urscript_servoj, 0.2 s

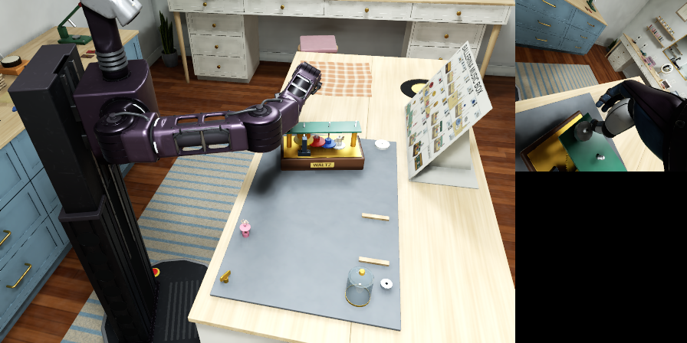R joints 92 9 -92 74 117 -61 -45, 494 122 1022, 0 0 -100, -23 97 0, 23, tips 12 25 103, 18 61 106, 3 61 105, -11 61 102, -23 63 92. Torso joints 680. Base. Camera 346 -948 1704, 3 77 -64, 100 -8 -5
servoj([1.6141, 0.1620, -1.6078, 1.2928, 2.0500, -1.0673, -0.7909])
rq_move(181)
set_thumb([0.012, 0.025, 0.103])
set_index([0.018, 0.061, 0.106])
set_middle([0.003, 0.061, 0.105])
set_ring([-0.011, 0.061, 0.102])
set_little([-0.023, 0.063, 0.092])
set_torso([0.680])
set_base([0.000, 0.000, 0.0000])

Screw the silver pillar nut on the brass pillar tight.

servoj([1.5962, 0.1943, -1.5930, 1.3036, 2.0372, -1.0811, -0.8105])
rq_move(160)
set_thumb([0.008, 0.018, 0.104])
set_index([0.018, 0.062, 0.106])
set_torso([0.682])
set_base([0.000, 0.000, -0.0003])
